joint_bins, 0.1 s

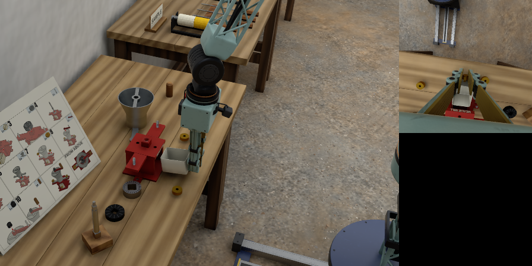R joints -26 54 103 -2 22 27, 740 341 64, 3 0 -100, -1 100 0, 16. Torso joints 222. Camera 446 1470 1078, 20 -77 -61, -95 -29 6

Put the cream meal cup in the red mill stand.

129 130 124 128 131 127 12 128
